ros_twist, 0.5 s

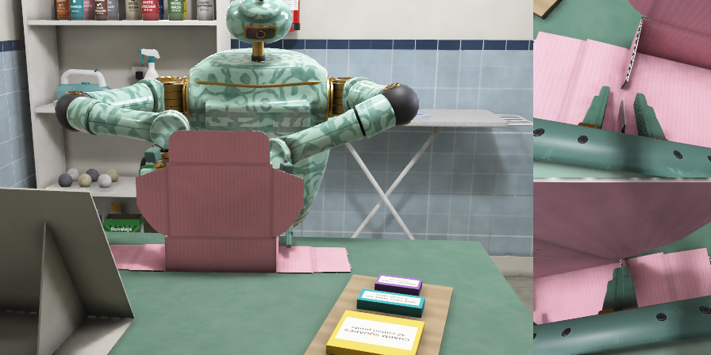R 608 -168 82, 46 2 -89, 1 -100 -2, 0. L 545 55 34, 63 0 -78, -2 -100 -1, 35. Base. Camera 1890 57 500, -97 -2 -24, -2 100 0

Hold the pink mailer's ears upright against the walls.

right_twist: {linear: {x: 0.000, y: 0.000, z: 0.000}, angular: {x: 0.00, y: 0.00, z: 0.00}}
right_gripper: {position: 0.000}
left_twist: {linear: {x: 0.070, y: -0.002, z: -0.017}, angular: {x: 0.00, y: 0.03, z: 0.00}}
left_gripper: {position: 0.035}
cmd_vel: {linear: {x: 0.000, y: 0.000}, angular: {z: 0.000}}
